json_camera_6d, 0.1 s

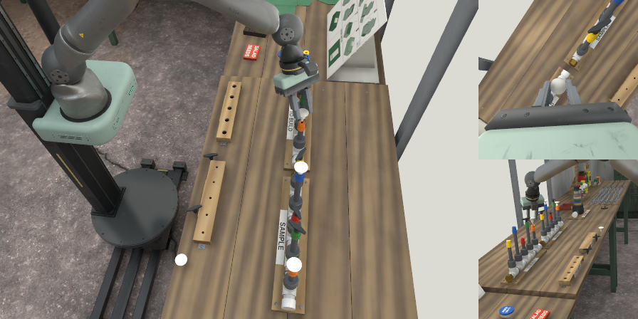R 173 -131 1000, 26 81 53, -85 45 -26, 29. Camera 959, -5 -58 -81
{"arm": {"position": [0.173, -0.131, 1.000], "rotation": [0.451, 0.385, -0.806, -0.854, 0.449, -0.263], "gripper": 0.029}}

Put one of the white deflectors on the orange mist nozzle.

{"arm": {"position": [0.173, -0.126, 1.007], "rotation": [0.438, 0.389, -0.811, -0.860, 0.444, -0.251], "gripper": 0.000}}
